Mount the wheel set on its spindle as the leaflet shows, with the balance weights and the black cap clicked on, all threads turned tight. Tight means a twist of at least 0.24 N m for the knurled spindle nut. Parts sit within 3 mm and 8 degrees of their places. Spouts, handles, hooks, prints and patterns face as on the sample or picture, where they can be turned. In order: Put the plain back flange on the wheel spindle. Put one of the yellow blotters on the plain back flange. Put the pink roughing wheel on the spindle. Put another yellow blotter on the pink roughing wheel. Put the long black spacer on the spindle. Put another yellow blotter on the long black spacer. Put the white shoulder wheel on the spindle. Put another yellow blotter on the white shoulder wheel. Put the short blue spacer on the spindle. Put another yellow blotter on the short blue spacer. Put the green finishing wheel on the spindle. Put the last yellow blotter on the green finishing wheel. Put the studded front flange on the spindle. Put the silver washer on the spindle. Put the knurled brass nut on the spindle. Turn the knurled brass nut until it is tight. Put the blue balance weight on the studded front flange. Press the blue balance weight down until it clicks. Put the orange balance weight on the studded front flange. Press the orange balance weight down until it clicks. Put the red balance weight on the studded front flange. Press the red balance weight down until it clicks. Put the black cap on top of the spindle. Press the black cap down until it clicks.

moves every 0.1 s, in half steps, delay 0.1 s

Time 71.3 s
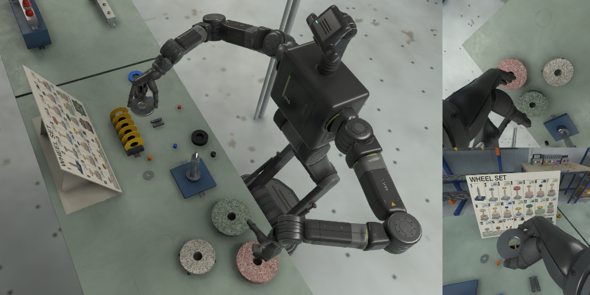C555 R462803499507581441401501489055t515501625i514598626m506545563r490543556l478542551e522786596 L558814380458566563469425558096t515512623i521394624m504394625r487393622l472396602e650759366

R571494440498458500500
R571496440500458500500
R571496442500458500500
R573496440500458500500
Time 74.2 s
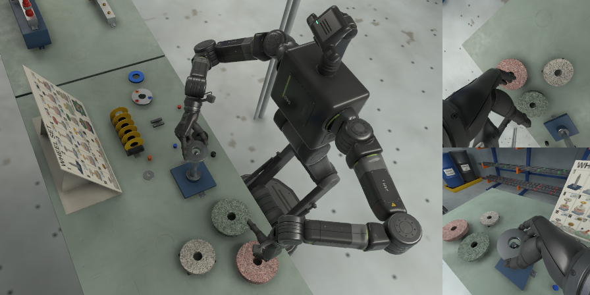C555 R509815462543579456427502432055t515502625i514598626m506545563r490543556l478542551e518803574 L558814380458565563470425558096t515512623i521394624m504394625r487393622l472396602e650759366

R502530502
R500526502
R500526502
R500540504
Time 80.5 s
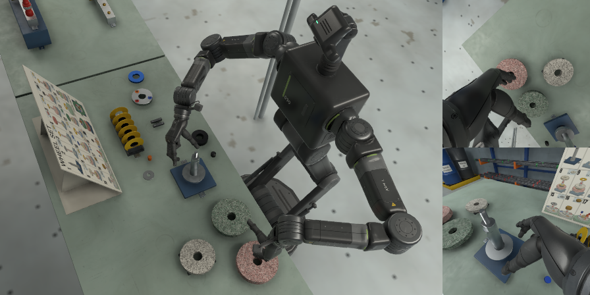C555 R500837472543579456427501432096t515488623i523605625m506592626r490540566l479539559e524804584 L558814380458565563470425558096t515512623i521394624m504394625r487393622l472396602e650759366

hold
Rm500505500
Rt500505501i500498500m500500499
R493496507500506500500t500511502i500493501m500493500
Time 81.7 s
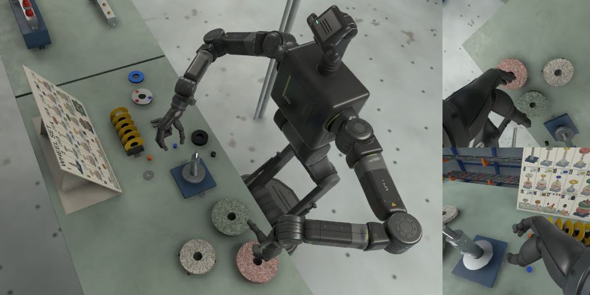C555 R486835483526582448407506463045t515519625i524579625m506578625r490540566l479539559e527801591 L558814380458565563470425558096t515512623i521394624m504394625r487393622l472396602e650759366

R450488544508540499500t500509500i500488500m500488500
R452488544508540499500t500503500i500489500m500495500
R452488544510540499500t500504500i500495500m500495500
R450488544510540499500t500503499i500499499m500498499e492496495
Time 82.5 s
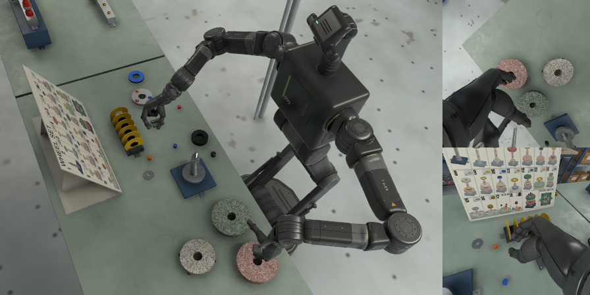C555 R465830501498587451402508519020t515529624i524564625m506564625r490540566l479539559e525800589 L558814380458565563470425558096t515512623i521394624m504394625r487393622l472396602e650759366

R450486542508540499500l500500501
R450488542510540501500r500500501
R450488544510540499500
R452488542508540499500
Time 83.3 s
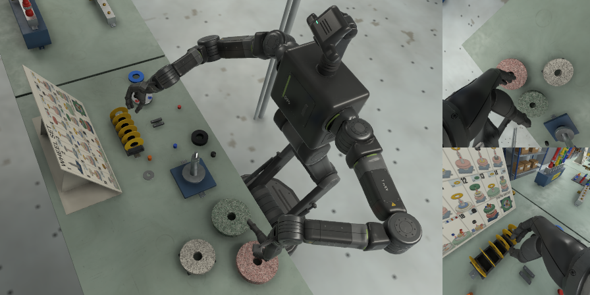C555 R444826518477592468427505568018t515530624i524563625m506563625r490540567l479539560e518801578 L558814380458566563470425558096t515512623i521394624m504394625r487393622l472396602e650759366

R450488542508540499500e473486462
R455500538508536499500
R459516533506532500500
R474532522506522500500
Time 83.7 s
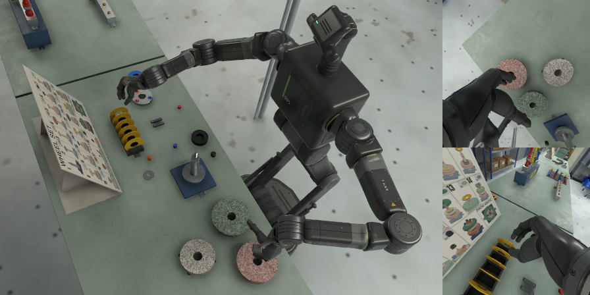C555 R435826526471594480446501584018t515530624i524563625m506563625r490540567l479539560e514799570 L558814380458565563470425558096t515512623i521394624m504394625r487393622l472396602e650759366

R489536511
R500528506
hold
hold
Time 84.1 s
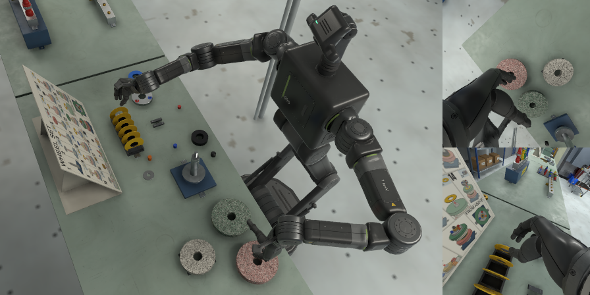C555 R432832528470594484453499588018t515530624i524563625m506563625r490540567l479539560e514801569 L558814380458565563470425558096t515512623i521394624m504394625r487393622l472396602e650759366

hold
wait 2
R502514500498502500500
R502530502
R502542502
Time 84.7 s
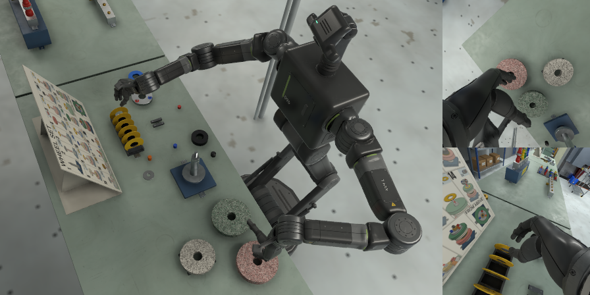C555 R432834528470594484453500588018t515530624i524563625m506563625r490540567l479539560e515802568 L558814380458565563470425558096t515512623i521394624m504394625r487393622l472396602e650759366

R500538502
R502532500
R502524500
R502514502
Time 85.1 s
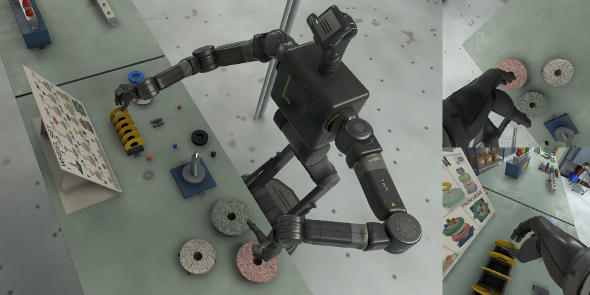C555 R432841528470594484453500588018t515530624i524563625m506563625r490540567l479539560e516804567 L558814380458565563470425558096t515512623i521394624m504394625r487393622l472396602e650759366

hold
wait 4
R502496500
hold
hold
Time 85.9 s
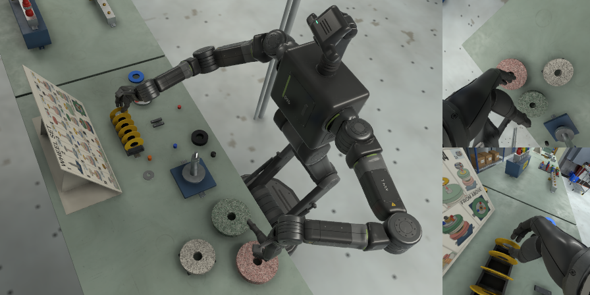C555 R432842528470594484453500588018t515530624i524563625m506563625r490540567l479539560e516804567 L558814380458565563470425558096t515512623i521394624m504394625r487393622l472396602e650759366

hold
Rt500506500i500495500m500495500
hold
Ri500495500m500495500
Rt500505500i500495500m500495500
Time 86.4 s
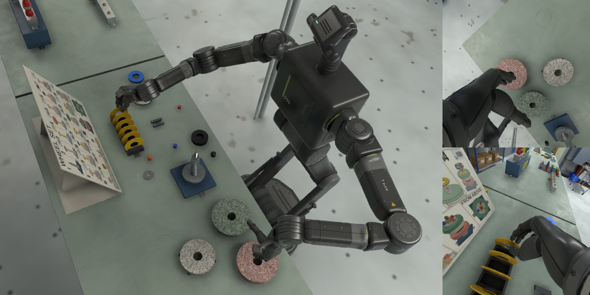C555 R432842528470594484453500588008t515535625i524558625m506558625r490540567l479539560e516804567 L558814380458565563470425558096t515512623i521394624m504394625r487393622l472396602e650759366

Rt500505500i500495500m500495500
Rt500505500i500494500m500495500
Rt500505500i500495500m500495500
Rt500504498i499498499m500498499r500500499l500500499
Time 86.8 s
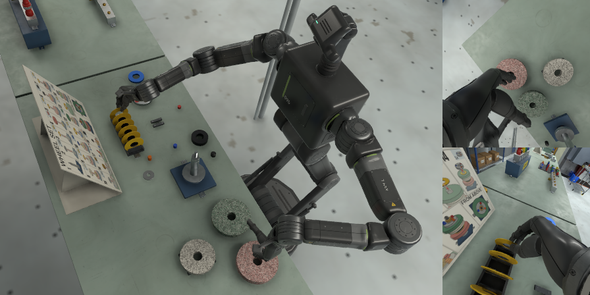C555 R432842528470594484453500588000t515539625i524553626m506553626r490540567l479539560e516804567 L558814380458565563470425558096t515512623i521394624m504394625r487393622l472396602e650759366

Rt501509496i498497497m500497497r500500497l500500497
Ri498497498l501500497
Rt501510497i499495499m500496498r500500497
Ri499495499r500500497l501501497
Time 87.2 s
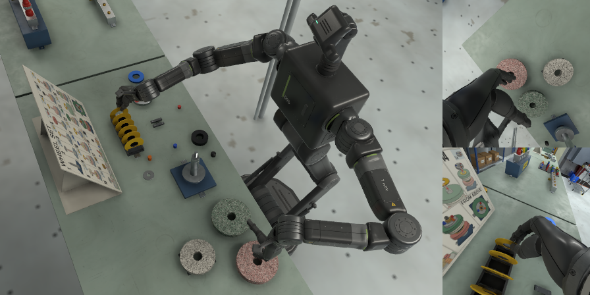C555 R432842528470594484453500588000t515540624i523553626m507554625r490540563l479539557e516804567 L558814380458565563470425558096t515512623i521394624m504394625r487393622l472396602e650759366

Rm499495498r500500497
hold
Rr500500497l500500498
R502494502
R502478502
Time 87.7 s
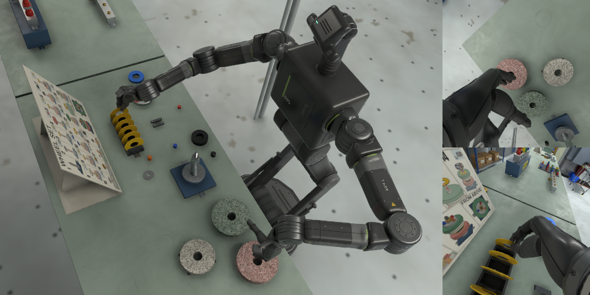C555 R432842528470594484453500588000t515540624i523553626m506553625r490540560l479540554e516804567 L558814380458565563470425558096t515512623i521394624m504394625r487393622l472396602e650759366

R502458504r500501498l500501498e491482509
R511438507
R523430514
R535422519r500501499l500501499
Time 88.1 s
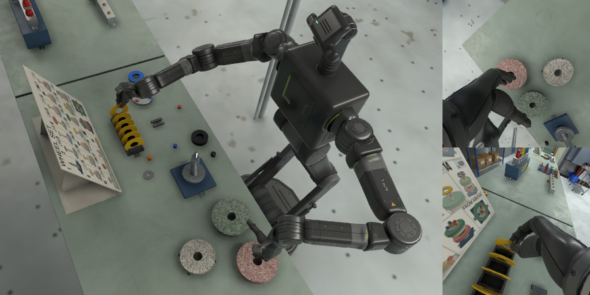C555 R433834529469594484453500588000t515540624i523553626m506553625r490541557l478541552e515801570 L558814380458565563470425558096t515512623i521394624m504394625r487393622l472396602e650759366

R542420522498500498500
R548430508493496491500
R551444492485494485500r499501499
R550464472480490478500e496492504
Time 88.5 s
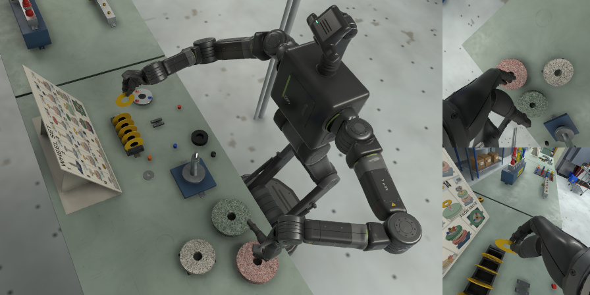C555 R442820531473594480452504588000t515540624i523553626m506553625r490542557l478542551e515798576 L558814380458565563470425558096t515512623i521394624m504394625r487393622l472396602e650759366

R547478460476490474500e495498494
R546488454472488472500e493498489
R544490451470488469500e492490495
R544492453472488470500e492480505
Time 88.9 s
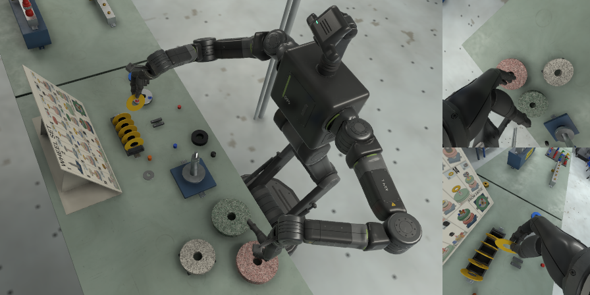C555 R452816522491593463449527581000t515540624i523553626m506553625r490542556l478542551e514797575 L558814380458565563470425558096t515512623i521394624m504394625r487393622l472396602e650759366

R546492454472488470500e489474509
R546492452472486472500e491474511
R548492452470486471500e493476511
R546490452470488471500e493476511
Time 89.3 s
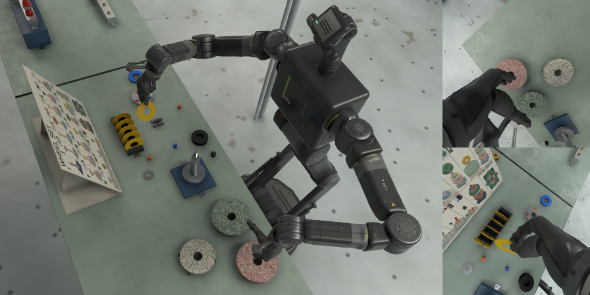C555 R461814512512584447450551570000t515540624i523553626m506553625r490542556l478542551e512792577 L558814380458565563470425558096t515512623i521394624m504394625r487393622l472396602e650759366

R546492452472488470500e493478509
R546494452472488470500e493480507
R546492452472488472500e495480508
R546494452470488471500
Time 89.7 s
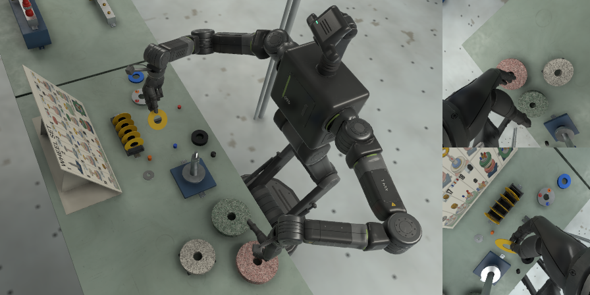C555 R471812501533568434457572554000t515540624i523553626m506553625r490542556l478542551e511788578 L558814380458565563470425558096t515512623i521394624m504394625r487393622l472396602e650759366

R548492450470488471500
R548496450472488470500
R548496450472486472500
R546496450472486472500
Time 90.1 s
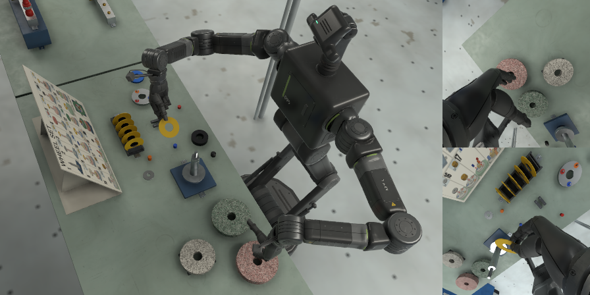C555 R481811491550547427470588536000t515540624i523553626m506553625r490542556l478542551e512792575 L558814380458565563470425558096t515512623i521394624m504394625r487393622l472396602e650759366

R548494450472488472500t500509497m500496499r500501500
R553496444474490472500
R557498440476490476500
R559504439483492483500
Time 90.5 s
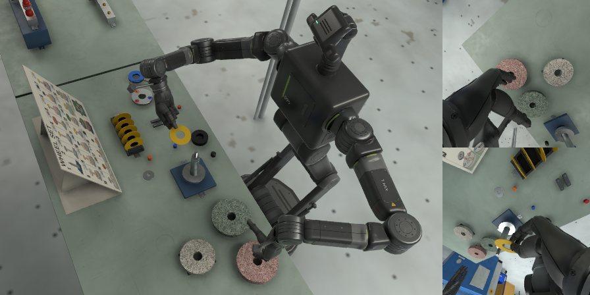C555 R491809480562522425486597517000t515540624i523553626m506553626r490543556l478542551e513799569 L558814380458565563470425558096t515512623i521394624m504394625r487393622l472396602e650759366

R555506442491496491500
R548506452
R535504465498500500500
R519502484
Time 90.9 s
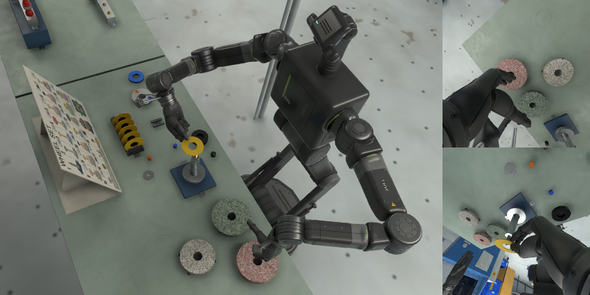C555 R501810469566514426491599511000t515540624i523553626m506553626r490543556l478542551e514803564 L558814380458565563470425558096t515512623i521394624m504394625r487393622l472396602e650759366

hold
hold
hold
R502498502
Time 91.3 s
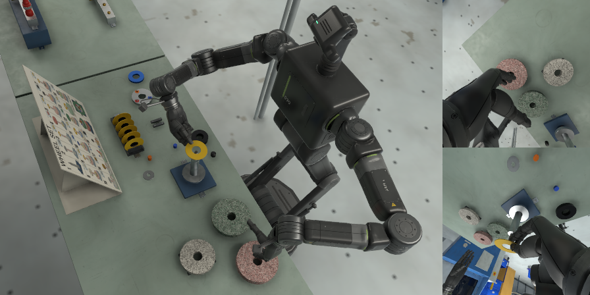C555 R503810467565514426491599510000t515540624i523553626m506553626r490543556l478542551e515804564 L558814380458565563470425558096t515512623i521394624m504394625r487393622l472396602e650759366

hold
R502500502504500500500
R502504504508500503500
R500514504508500503500
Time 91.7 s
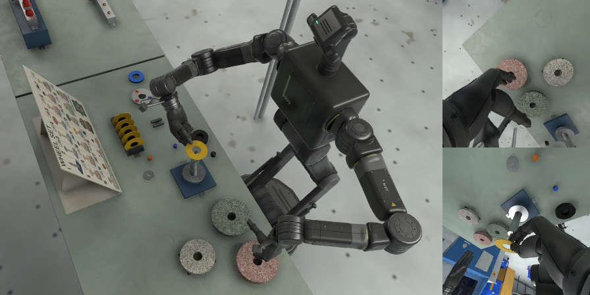C555 R503811467565516426490599513000t515540624i523553626m506553626r490543556l478542551e514803563 L558814380458565563470425558096t515512623i521394624m504394625r487393622l472396602e650759366

R502526502506500502500
R500540502
R502544502
R502542504
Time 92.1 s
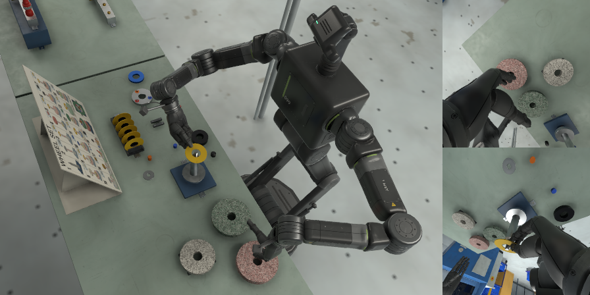C555 R503818467565519427489598515000t515540624i523553626m506553626r490543556l478542551e515805564 L558814380458565563470425558096t515512623i521394624m504394625r487393622l472396602e650759366

R502532502
R500528502502500502500
R500528502504500504500
R502538502509500509500
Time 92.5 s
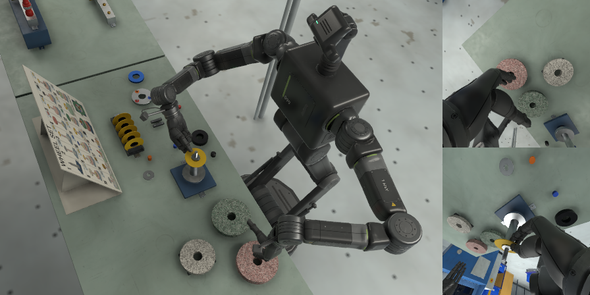C555 R503824468565520427488598517000t515540624i523553626m506553626r490543556l478542551e517807564 L558814380458565563470425558096t515512623i521394624m504394625r487393622l472396602e650759366

R504552500513500511500t501509497m499495497
R504562498517500515500
R502562500519500518500
R502546500519500518500
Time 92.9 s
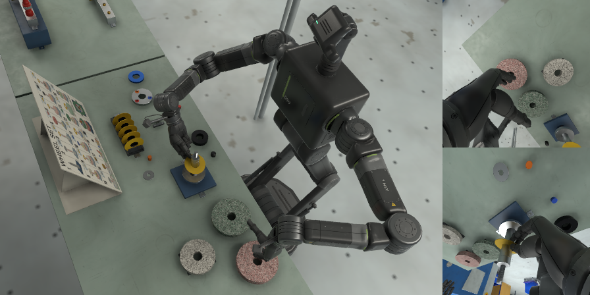C555 R503836467563534430479594527000t515540624i523553626m506553625r490543556l478542551e518808563 L558814380458565563470425558096t515512623i521394624m504394625r487393622l472396602e650759366

R502526500517500517500
R502510500517500515500
R502506502517500515500
R502504500517500515500
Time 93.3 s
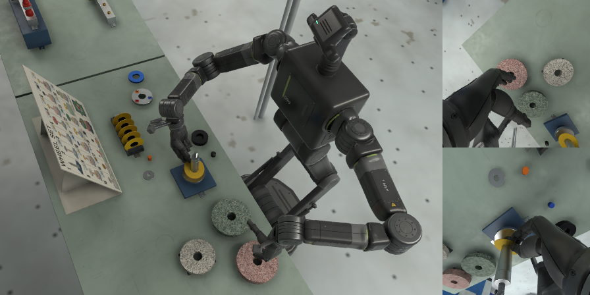C555 R503841467558548435469588537000t515540624i523553626m506553625r490543556l478542551e516807560 L558814380458565563470425558096t515512623i521394624m504394625r487393622l472396602e650759366

R502506500517500515500
R504506500517500515500
R504508500517500515500
R502508502517500515500
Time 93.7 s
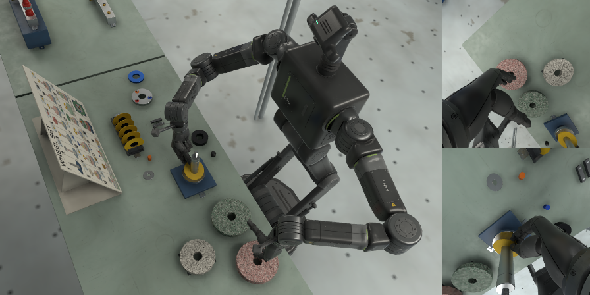C555 R504843467552561441460579547000t515540624i523553626m506553625r490543556l478542551e515806557 L558814380458565563470425558096t515512623i521394624m504394625r487393622l472396602e650759366

R502506500517500515500
R502504502515500515500
R502506502515500513500
R500504502513500511500
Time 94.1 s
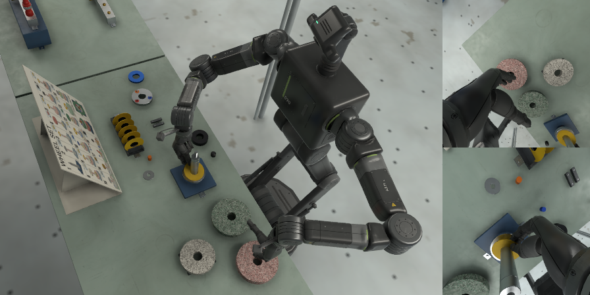C555 R504845467546572448453569555000t515540624i524554626m506554626r490543556l478542551e514805554 L558814380458565563470425558096t515512623i521394624m504394625r487393622l472396602e650759366

R500504502511500509500
R502502502505500506500
hold
Rt501507498i499493497
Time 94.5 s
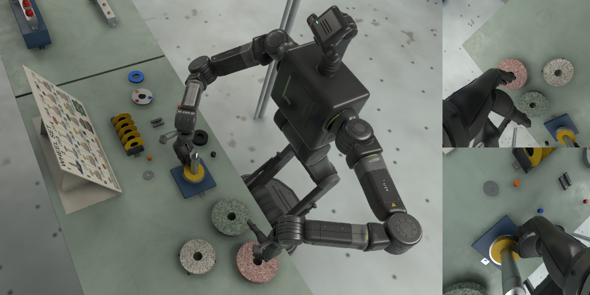C555 R503846467542576451450565558000t515540624i524555626m506554626r490543556l478542551e513805552 L558814380458565563470425558096t515512623i521394624m504394625r487393622l472396602e650759366

hold
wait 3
R500500502
R500502504
hold
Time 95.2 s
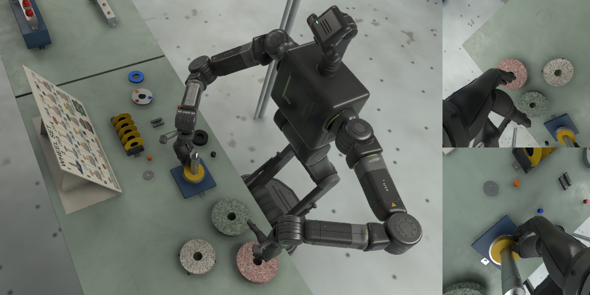C555 R503846467543576451450565558000t515540624i524554626m506554626r490543556l478542551e513805552 L558814380458565563470425558096t515512623i521394624m504394625r487393622l472396602e650759366

hold
hold
R498498506t501504499i499497499m500497499 L492508505495500494500
R495496508t500501500i500499500m500499500 L481522510489498489500
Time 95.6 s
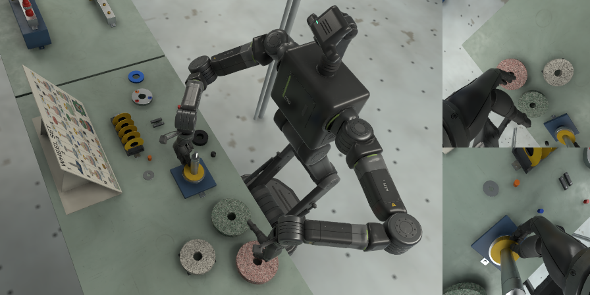C555 R503846467543576451450565558000t515540624i524554626m506555626r490543556l478542551e513805552 L558815380458566562469425559096t515512623i521394624m504394625r487393622l472396602e649759366

R491496511t500499500i500501500m500501500 L471534514485498485500
R487494515t500499500i500502500m500502500 L469538515483496485500e437498491
R482492521t500499499m500502499e493486515 L471534514485496487500e440500495
R480486526t500495500i500505500m500505500r500499502l500499501 L479524510487498491500
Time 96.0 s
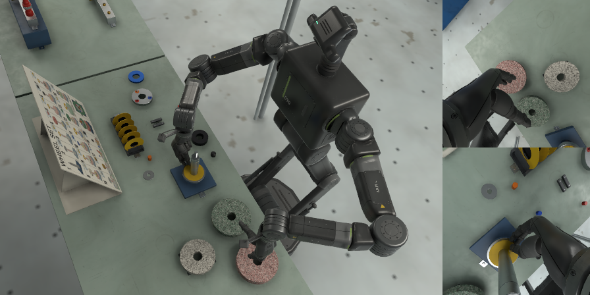C555 R501846470543576451450565558003t515538625i524556626m506557626r490543556l478542551e513804554 L552823382464576554460435565096t515512623i521394624m504394625r487393622l472396602e637759364

R473470536m500504499r500500504l501498505 L492512505
R477454540r500499504l500499503 L500504502496500498500
R509446535r501497504l501499505 L502498502
R556450523500502500500r500498504l501499504e492476527
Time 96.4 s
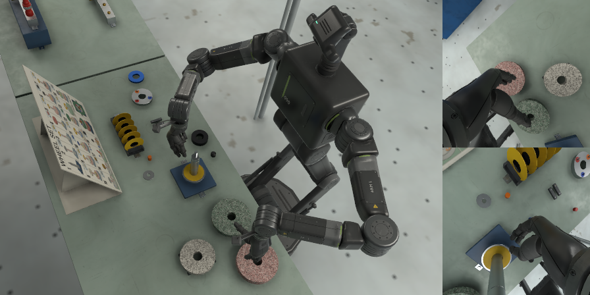C555 R497838477542576451450564558012t515534625i524560626m506560625r490541561l478540555e511799560 L551825382466579551459439567096t515512623i521394624m504394625r487393622l472396602e634760364

R596464510r500498503e495484518
R612472499500504500500r500500502l500500502e494486503
R618480480502504500500r500500502e492498473
R612480461502504500500l500500501e493506441
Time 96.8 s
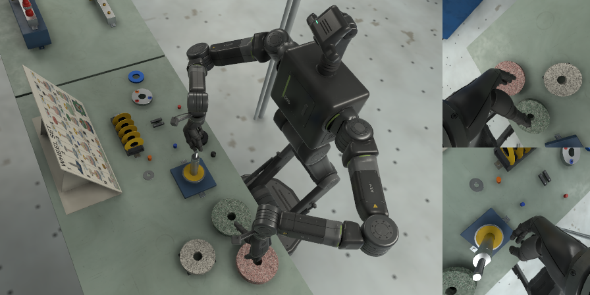C555 R518832476540577450451564559012t515534625i524560626m506561625r490540564l478540559e510797561 L551825382466579551459439567096t515512623i521394624m504394625r487393622l472396602e634760364

R594484431500504500500e487502409
R568488407500506500500r500501501e487494389
R537494389500508500500e494492377
R518496383502508500500e506494376
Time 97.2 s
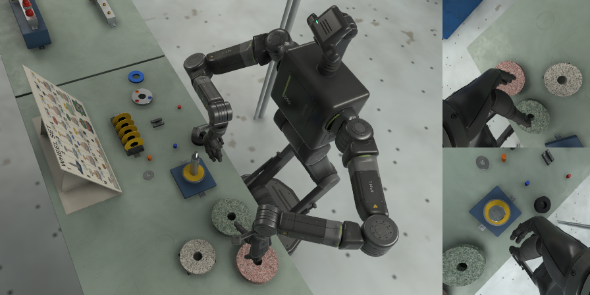C555 R532830459538577449453563562012t515534625i524560626m506561625r490540566l478539559e508797540 L551825382466579551459439567096t515512623i521394624m504394625r487393622l472396602e634760364

R508498380500508502500e514488381
R504496380500508502500e511466387
R504498382500508502500e517460391
R502496384500508502500e529466392
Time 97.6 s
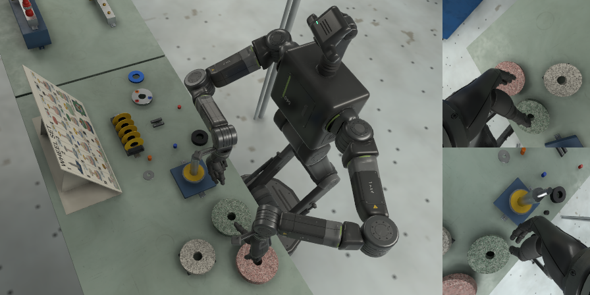C555 R533830435535578449456562565012t515534625i524560626m506561625r490541566l479539559e511792517 L551825382466579551459439567096t515512623i521394624m504394625r487393622l472396602e634760364

R503498390500506502500e536470399
R502498400498506502500e531456410
R502496422498504502500e522446432
R500496448498504502500e516454453
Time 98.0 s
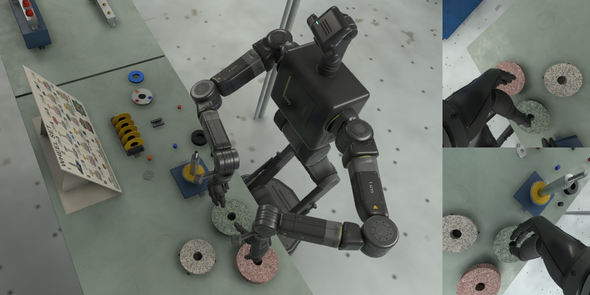C555 R534830415532579447458561567012t515534625i524560626m506561625r490541566l479539559e517783499 L551825382466579551459438567096t515512623i521394624m504394625r487393622l472396602e634760364

R500496476e510474475
R498498494
hold
hold
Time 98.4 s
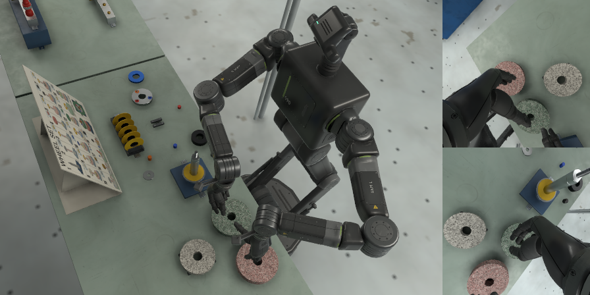C555 R533830411531579447459562567012t515534625i524560626m506561625r490541566l479539559e518780496 L551825382466579551459439567096t515512623i521394624m504394625r487393622l472396602e634759364

hold
hold
hold
L502496504
R500496504
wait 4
R502498502 B497504496
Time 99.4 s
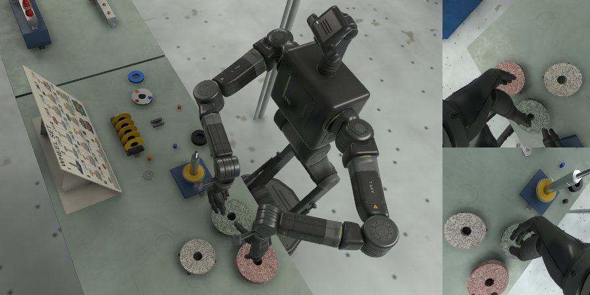C555 R533830411531579447459562567012t515534625i524560626m506561625r490541566l479539559e518780497 L551825382466579551459438567096t515512623i521394624m504394625r487393622l472396602e634759364

B493512489
L504498502 B487521481
B482530474
B478538466
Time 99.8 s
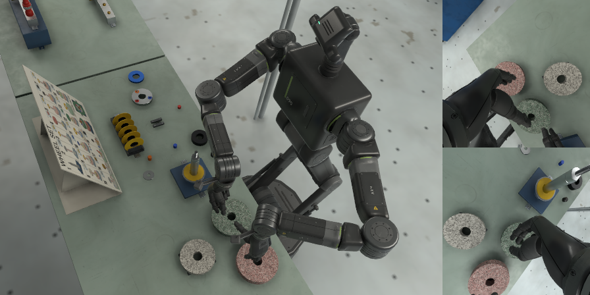C555 R535830411529578445461562568012t515534625i524560626m506561625r490541566l479539559e526780496 L552825382468579552461439569096t515512623i521394624m504394625r487393622l472396602e636759359

B474545460
B471550455
B468555451
B468558448
